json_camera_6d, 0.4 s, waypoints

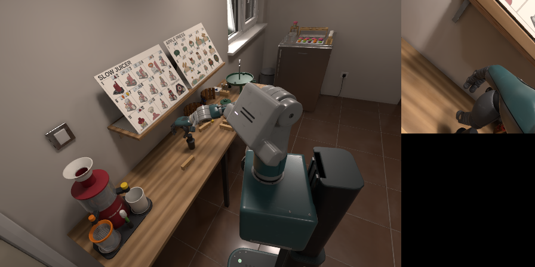R -118 5 1141, -18 66 73, -92 -38 12, 45, tips 14 17 125, 23 77 126, 6 77 125, -10 40 66, -22 39 59. Base. Camera 1661, -12 -77 -63
{"arm": {"position": [-0.118, 0.005, 1.141], "rotation": [-0.354, 0.643, -0.679, -0.917, -0.382, 0.117], "gripper": 0.045, "thumb": [0.014, 0.017, 0.125], "index": [0.023, 0.077, 0.126], "middle": [0.006, 0.077, 0.125], "ring": [-0.010, 0.040, 0.066], "little": [-0.022, 0.039, 0.059]}, "base": [0.000, 0.000, 0.000]}

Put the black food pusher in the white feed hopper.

{"arm": {"position": [-0.073, -0.017, 1.225], "rotation": [-0.332, 0.642, -0.691, -0.939, -0.298, 0.173], "gripper": 0.045, "thumb": [0.015, 0.017, 0.125], "index": [0.023, 0.077, 0.126], "middle": [0.006, 0.077, 0.125], "ring": [-0.010, 0.040, 0.065], "little": [-0.021, 0.039, 0.059]}, "base": [0.000, 0.000, 0.000]}
